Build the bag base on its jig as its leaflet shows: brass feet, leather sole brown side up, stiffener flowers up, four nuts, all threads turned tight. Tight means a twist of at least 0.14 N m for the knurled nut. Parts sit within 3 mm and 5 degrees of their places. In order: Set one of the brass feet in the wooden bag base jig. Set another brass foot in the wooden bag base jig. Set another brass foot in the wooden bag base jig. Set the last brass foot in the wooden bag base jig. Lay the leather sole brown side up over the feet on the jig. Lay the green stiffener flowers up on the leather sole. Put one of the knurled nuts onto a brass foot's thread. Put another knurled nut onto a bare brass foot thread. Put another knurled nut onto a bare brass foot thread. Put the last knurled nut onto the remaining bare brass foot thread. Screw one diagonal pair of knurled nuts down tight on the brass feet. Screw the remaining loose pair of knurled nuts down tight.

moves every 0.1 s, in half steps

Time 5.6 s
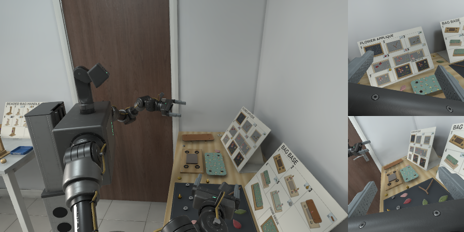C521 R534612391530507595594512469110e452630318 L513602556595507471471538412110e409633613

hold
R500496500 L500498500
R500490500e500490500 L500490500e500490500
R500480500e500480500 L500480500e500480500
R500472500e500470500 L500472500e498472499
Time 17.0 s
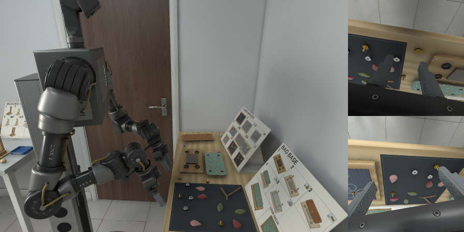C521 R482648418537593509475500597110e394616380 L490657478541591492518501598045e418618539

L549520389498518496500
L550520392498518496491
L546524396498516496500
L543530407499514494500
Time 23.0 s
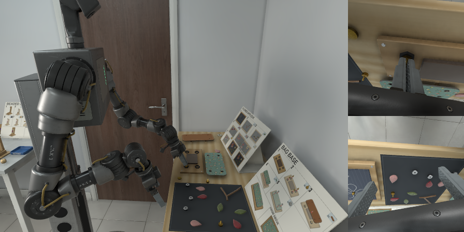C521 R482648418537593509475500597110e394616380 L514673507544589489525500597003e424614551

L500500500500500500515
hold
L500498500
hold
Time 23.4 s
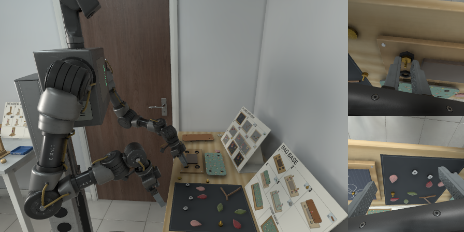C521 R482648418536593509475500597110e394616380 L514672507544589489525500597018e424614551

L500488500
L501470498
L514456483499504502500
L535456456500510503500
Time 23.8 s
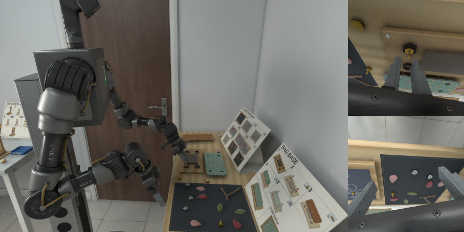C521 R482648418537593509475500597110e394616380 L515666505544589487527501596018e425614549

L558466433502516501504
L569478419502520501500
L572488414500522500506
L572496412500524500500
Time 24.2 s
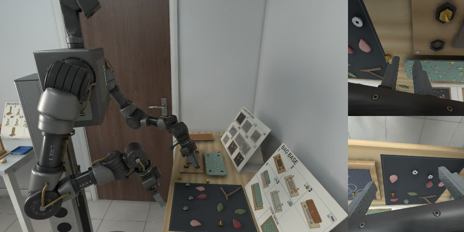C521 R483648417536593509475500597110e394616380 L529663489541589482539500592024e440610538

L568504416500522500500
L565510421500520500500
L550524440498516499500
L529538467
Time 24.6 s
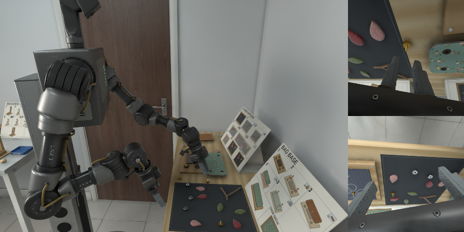C521 R483648417537593509475500597110e394616380 L540666475538589477551500586024e455600526

L511538489
hold
hold
hold
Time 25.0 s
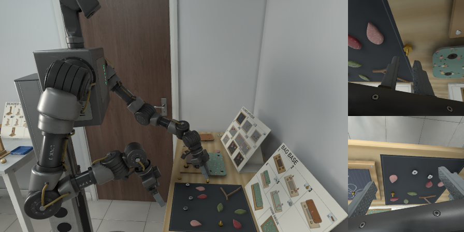C521 R482648418537593509475500597110e394616380 L541669474539589477551500586024e457598524

L499502502
hold
hold
L497512500500502500500
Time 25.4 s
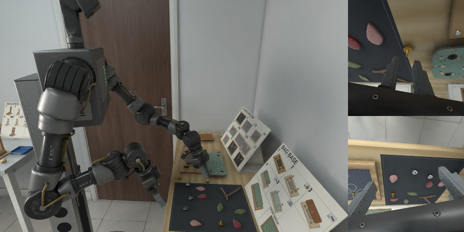C521 R482648417536593509475500597110e394616380 L541670475539589477551500586024e457598524

L496524502
L497530500
L499526502
L498516499
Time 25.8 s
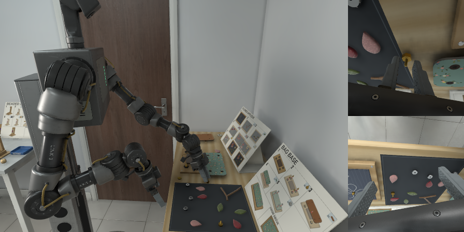C521 R482648417536593509475500597110e394616380 L541675475538589476552500585024e458598522

hold
hold
L500500503500500500476
hold
hold
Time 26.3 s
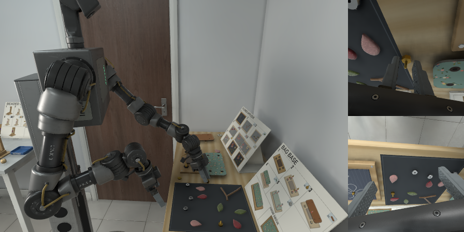C521 R482648418537593509475500597110e394616380 L541676475539589476552500585018e458598522

hold
hold
hold
hold
hold
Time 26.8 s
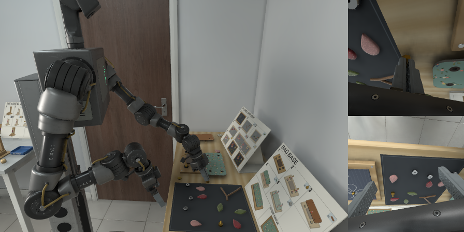C521 R482648418537593509475500597110e394616380 L541676475539589476552500585003e458598522

L500478500
L499458502
L498440516502494501500
L496438538502484504500
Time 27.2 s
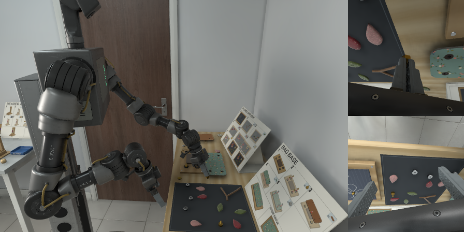C521 R482648417536593509475500597110e394616380 L540667477539589478549500587003e456599525

L494456572502472507500e481514541
L492482598502460507500e475518544
L491498612502454507500e469520546
L489500614501452506500
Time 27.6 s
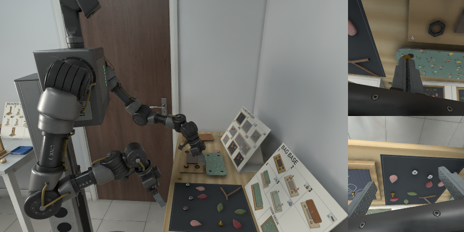C521 R482648418536593509475500597110e394616380 L539663496539591490524501597003e451603534

L491500612502454504500
L489500614503452502500
L488500615503452500500
L489500614502452497500
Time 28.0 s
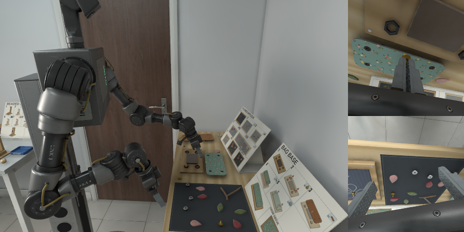C521 R482648417536593509475500597110e394616380 L537663519539592503492500600003e445606542

L489500614504454495500
L489500614504454495500
L490502609502454494500
L489508601502458491500
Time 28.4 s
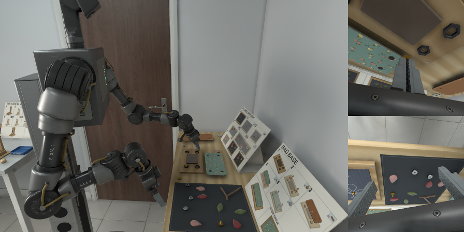C521 R482648418537593509475500597110e394616380 L535663541539590517461499592003e440607550

L493522571502470494500
L495532539502484497500
L500524513
L499510504
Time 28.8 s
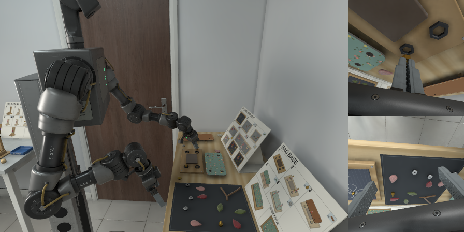C521 R482648418537593509475500597110e394616380 L534668549539589523451499587003e438607554

hold
hold
hold
L500508497498500499500
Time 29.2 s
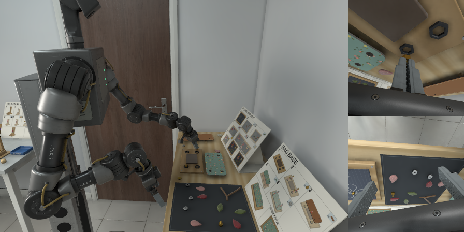C521 R482648418537593509475500597110e394616380 L534668549539589523451499587003e438607554

L498518493e500500503
L497522495498500499500e500498503
L498516499e500498503
L498514499
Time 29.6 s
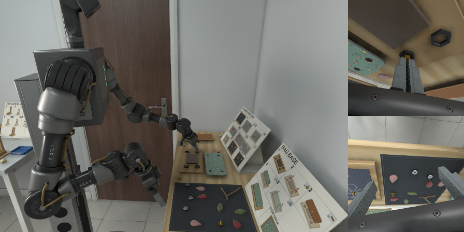C521 R482648418537593509475500597110e394616380 L534672548540589522451501587003e438607554

L498512499
hold
hold
hold
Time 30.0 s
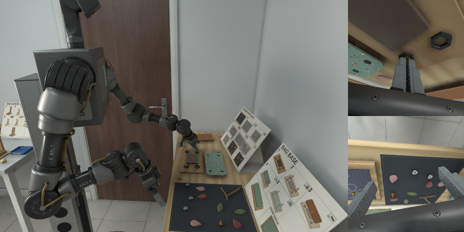C521 R482648418536593509475500597110e394616380 L534673548540589522451500587003e438607554

R524502496498504496492 L500500497500500500515
R549508493495510491476 L500498497
R582514486493516487500 L500486497
R603520479494520485474 L501472498
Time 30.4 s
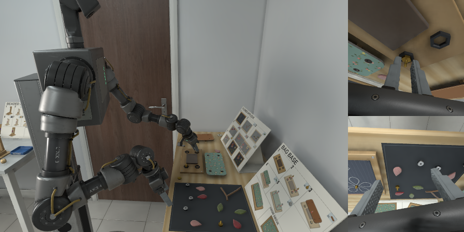C521 R494650415543590503483505598079e407615368 L533671548540589522451500587018e438607554

R613522479496522486500 L503464500
R614524481497522488483 L500466503
R612524484499520492500 L499480504
R612526484504518495484
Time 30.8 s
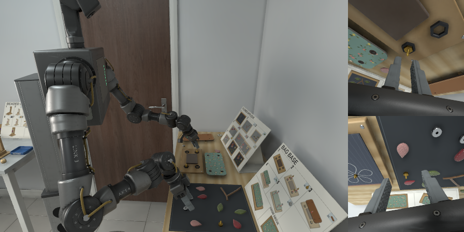C521 R517655411549587494498508600048e433612359 L534666548540589522451501587018e437607555

R610526483506518499500 L499498502
R610530480509518502486
R604534480509518505500e558512571
R589542484509514507500e560502560
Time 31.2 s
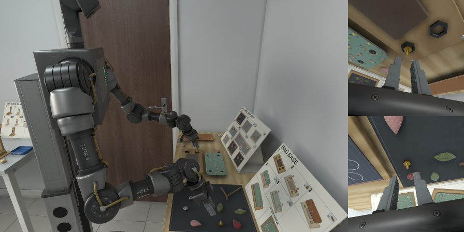C521 R538662407546588493511503599027e442616375 L534665548540589522451501587018e437607555

R560546489508510506500e547496534
R529548495e524496511
R507532498
R498512499
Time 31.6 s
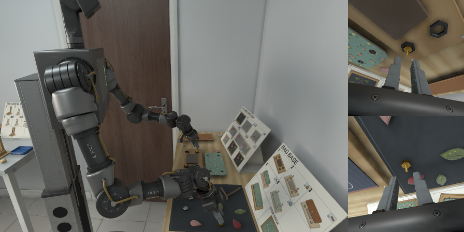C521 R544669406544589494514500599027e449615379 L534665548540589522451500587018e437607555

hold
hold
hold
R502512504
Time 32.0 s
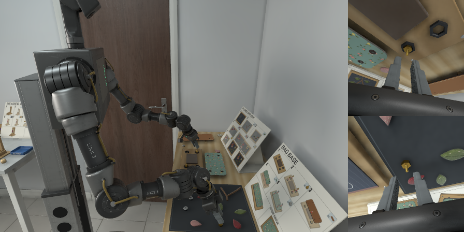C521 R544670406545589494514500599027e448615379 L534666548540589522451500587018e437607555

R502524507
R501530506
R500528503
R499516502
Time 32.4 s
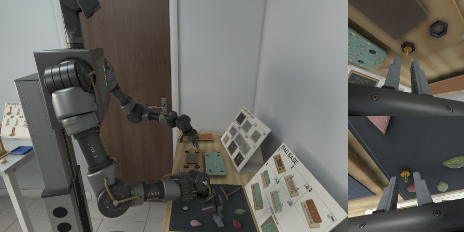C521 R544675407544589494514500599027e449615379 L534665548540589522451500587018e437607555

hold
hold
R500500500500500500473
hold
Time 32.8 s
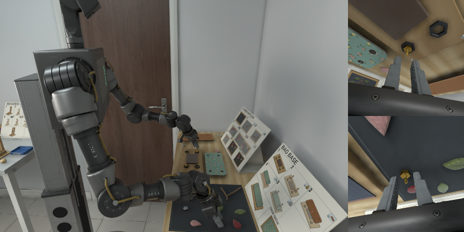C521 R544675407544589494514500599020e449615379 L534665548540589522451501587018e437607555

hold
hold
hold
hold
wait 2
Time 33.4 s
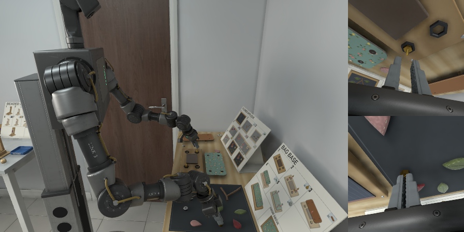C521 R544675407544589494514500599003e450615379 L534665548540589522451500587018e437607555

R500478500
R499456504
R497438520500494500500
R492438542500488503500
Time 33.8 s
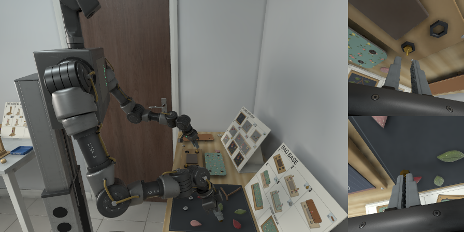C521 R544668409545589494512500599003e449616380 L534665548540589522451500587018e437607555

R490456574499480504500
R488482600499474504500
R485498613499470504500
R484500614499470504500
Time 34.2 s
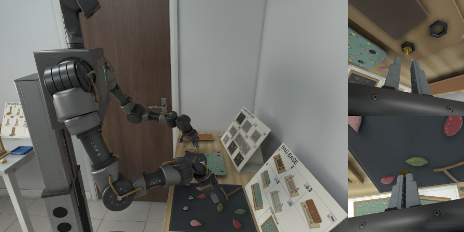C521 R542663424543590500498501600003e451616388 L534665548540589522451500587018e437607555

R483498616500470503500
R481500615500470503500
R483500616502468501500
R484500614502468501500
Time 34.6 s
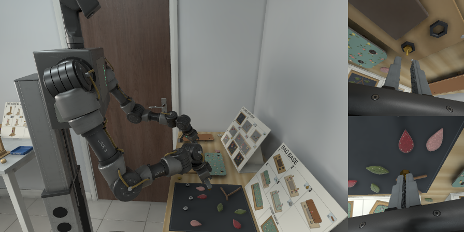C521 R538663450540591510475501597003e455616397 L534665548540589522451500587018e437607555

R485500613502470501500
R483500616502468501500e528486555
R484498614503470500500e529482551
R484498614504468498500
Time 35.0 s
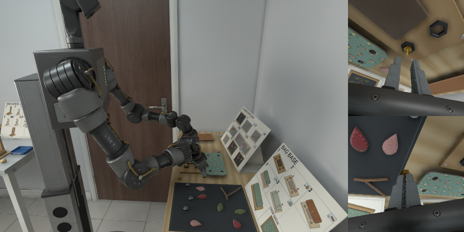C521 R535663472537591518455500589003e461613408 L534665548540589522451500587018e437607555

R483500616502470497500
R482500613502470497500
R483500612502470497500
R484504602502472497500
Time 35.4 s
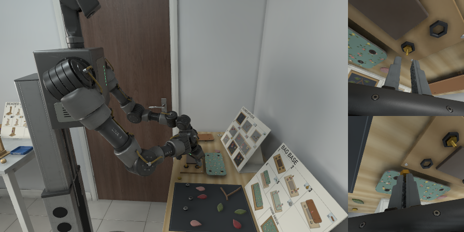C521 R532663495534590527437500578003e466608420 L534665548540589522451500587018e437607555

R489520573502480497500
R493532538501490498500
R497528513
R500510503501498498500
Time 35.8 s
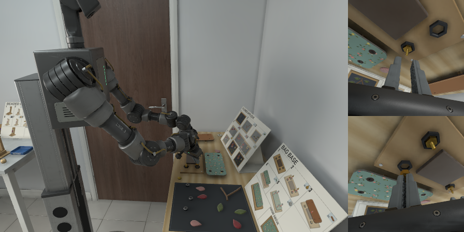C521 R530668506532590531430500571003e468605427 L534666548540589522451501587018e437607555

hold
hold
hold
R500508500499498502500
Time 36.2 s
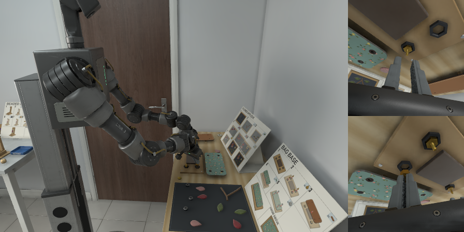C521 R530668506532589532429500571003e468605427 L534665548540589522451501587018e437607555

R500516503
R502518504502496501500
R500516503
R500514500
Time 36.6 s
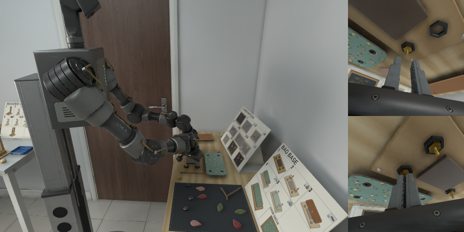C521 R531671506531589532428500569003e469604428 L534666548540589522451501587018e437607555

R500510500
R500506500
hold
hold
R500502500500500500515 L481498498499504502500
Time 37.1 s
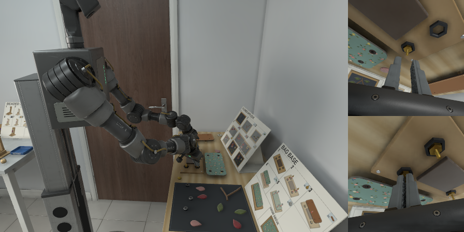C521 R531672506531589533428500569003e469603429 L534665548540589522451501587018e437607555

R500498500 L459494493499506502500
R500482500 L431492491500510503500
R497466495 L415488489499514504500
R484460472499504502500 L401486486499516504500
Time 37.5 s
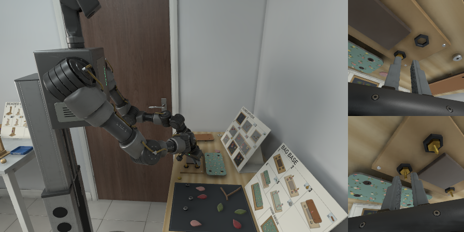C521 R531669506531589533428500569018e469604427 L522664546540590519457500590018e426612556

R468466447499508502500 L397486485499516504500
R458474427499510502500 L398486484499514504500
R453484417498512503500 L403488485499514504500
R453490414498512503500 L420490488500512503500
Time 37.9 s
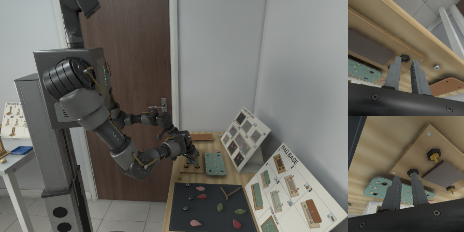C521 R523664493532590530433499574018e460612416 L502661543539591514467500594018e407618552

R453492420498512503500 L441494491500510503500
R462494435499510502500 L467498497
R474496452499506502500
R485498473499504502500
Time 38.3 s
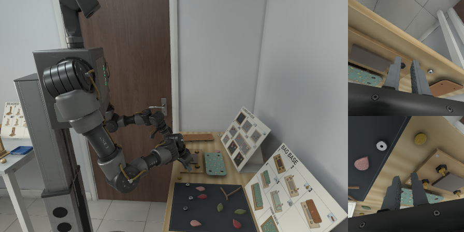C521 R515662480532591527438499578018e449617406 L494660543539591512471499596018e399619549

R495500491
hold
hold
hold
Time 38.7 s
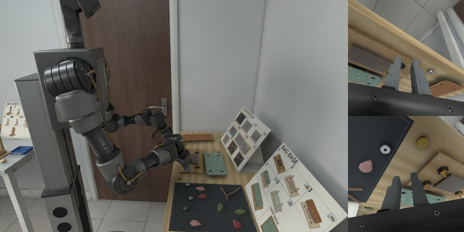C521 R515662479532591526438499579018e448618406 L494660543539591512471499596018e399619549

B501500503
B503500512
B505500527
L500500503 B508500541
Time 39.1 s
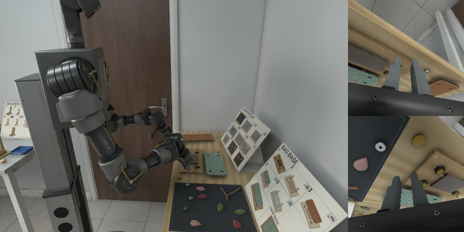C521 R515662483531591527436499577018e451618408 L492660546538591514468499595018e397619549

R500500503 B511501553
R499500504 B513501563
R500500503500498500500 L499502502 B515501571
R500500503 B516501574
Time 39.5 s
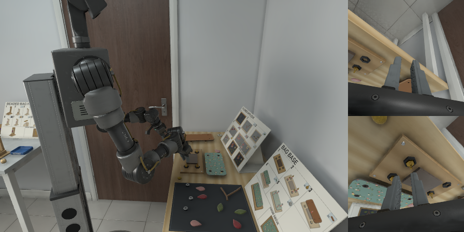C521 R514662507526591533423499564018e464618421 L480660564535591520451499587018e386620550

B516501577
B516501577
B515501575
B514501569
